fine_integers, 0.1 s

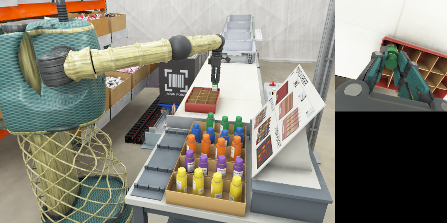R 819 329 130, 0 0 -100, -27 -96 0, 23. Base. Camera 522 -1269 631, -1 91 -41, 100 0 -2
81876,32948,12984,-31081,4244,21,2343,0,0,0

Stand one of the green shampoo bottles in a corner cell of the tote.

81896,32949,12356,-31081,4249,-6,3562,0,1,-3
